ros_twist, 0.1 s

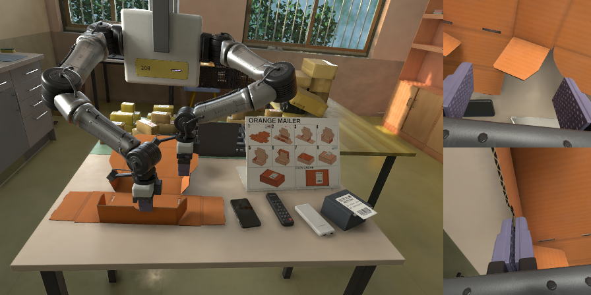R 550 4 879, -1 -1 -100, -100 2 1, 2. L 379 112 930, 0 0 -100, -100 2 0, 94. Base. Camera 1216 137 1436, -88 11 -45, 7 99 9

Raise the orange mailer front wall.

right_twist: {linear: {x: -0.008, y: 0.003, z: 0.000}, angular: {x: 0.00, y: 0.00, z: 0.00}}
right_gripper: {position: 0.000}
left_twist: {linear: {x: 0.001, y: -0.001, z: -0.186}, angular: {x: 0.00, y: 0.00, z: -0.04}}
left_gripper: {position: 0.094}
cmd_vel: {linear: {x: 0.000, y: 0.000}, angular: {z: 0.00}}
